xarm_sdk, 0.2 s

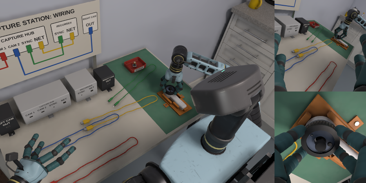R 453 -303 53, -1 0 -100, -75 -66 0, 40, tips 19 -27 130, 19 29 131, -19 28 131, -19 -27 130. L 372 333 246, 51 -86 -7, -78 -49 39, 112, tips 19 66 131, 19 -66 131, -19 -66 131, -19 66 131. Base. Camera -46 394 897, 50 -47 -73, -61 -79 8
right.set_servo_cartesian([452.9, -302.6, 53.3, 179.9, 0.4, -48.9])
right.set_gripper_position(302)
right.move_thumb(19.4, -27.4, 129.7)
right.move_index(18.6, 28.5, 130.8)
right.move_middle(-18.6, 28.1, 130.6)
right.move_ring(-18.6, -27.5, 130.4)
left.set_servo_cartesian([372.3, 332.5, 245.8, 100.4, -66.8, 21.0])
left.set_gripper_position(850)
left.move_thumb(18.6, 66.1, 131.0)
left.move_index(18.6, -66.1, 131.0)
left.move_middle(-18.6, -66.1, 131.0)
left.move_ring(-18.6, 66.2, 131.0)
base.move(0.0, 0.0, 0.0)

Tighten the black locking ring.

right.set_servo_cartesian([453.0, -302.9, 52.8, 179.8, -0.1, -82.4])
right.set_gripper_position(192)
right.move_thumb(18.7, -0.4, 119.2)
right.move_index(18.6, -13.4, 109.3)
right.move_middle(-18.6, -13.5, 110.0)
right.move_ring(-18.6, 13.1, 109.8)
left.set_servo_cartesian([372.5, 332.7, 245.7, 100.3, -66.9, 21.0])
base.move(0.2, 0.1, 0.0)
